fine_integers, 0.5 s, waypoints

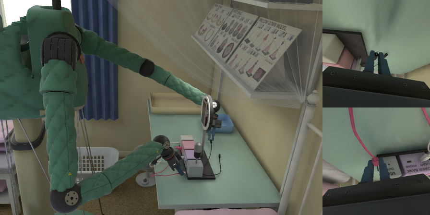R 628 -256 60, 55 1 -83, -2 100 0, 15. L 908 41 66, -18 -54 -82, 95 -32 1, 11. Base. Camera 212 -1445 959, 22 89 -40, 98 -22 5
62780,-25559,6028,-247,25537,76,1489,90813,4072,6585,21999,15772,-6762,1073,0,0,0

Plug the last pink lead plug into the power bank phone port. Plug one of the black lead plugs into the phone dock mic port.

63244,-15163,7129,1353,25418,-510,45,91190,15898,9935,19849,17776,-6205,0,0,-3,-5
